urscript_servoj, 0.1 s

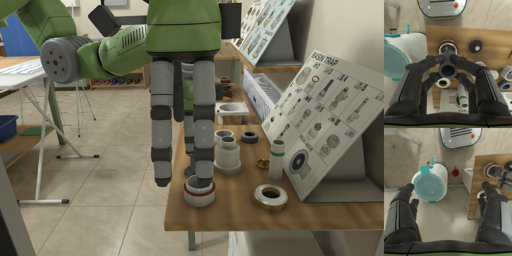R joints -2 -54 92 80 107 163 27, 364 -187 264, 0 0 -100, 14 99 0, 126, tips 18 -74 147, 18 74 147, -18 74 147, -18 -74 147. L joints -27 -11 29 94 122 145 54, 396 40 129, 0 0 -100, 7 100 0, 6, tips 21 9 144, 18 -13 145, -18 -11 145, -18 13 145. Torso joints 830. Base. Camera 348 -464 394, 6 91 -40, 100 -8 -3
servoj([-0.0396, -0.9385, 1.5989, 1.3961, 1.8625, 2.8417, 0.4689]) # right
rq_move(0) # right
set_thumb([0.018, -0.074, 0.147]) # right
set_index([0.018, 0.074, 0.147]) # right
set_middle([-0.018, 0.074, 0.147]) # right
set_ring([-0.018, -0.074, 0.147]) # right
servoj([-0.4631, -0.1904, 0.5038, 1.6366, 2.1299, 2.5348, 0.9474]) # left
rq_move(243) # left
set_thumb([0.021, 0.009, 0.144]) # left
set_index([0.018, -0.013, 0.145]) # left
set_middle([-0.018, -0.011, 0.145]) # left
set_ring([-0.018, 0.013, 0.145]) # left
set_torso([0.830])
set_base([0.000, 0.000, 0.0000])

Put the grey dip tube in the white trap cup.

servoj([-0.0403, -0.9408, 1.5992, 1.3985, 1.8621, 2.8420, 0.4693]) # right
servoj([-0.4476, -0.2031, 0.4305, 1.7112, 2.2486, 2.4111, 1.0339]) # left
rq_move(255) # left
set_thumb([0.018, -0.003, 0.137]) # left
set_index([0.018, 0.011, 0.132]) # left
set_middle([-0.018, 0.012, 0.133]) # left
set_ring([-0.018, -0.013, 0.131]) # left
set_base([0.000, 0.000, -0.0001])
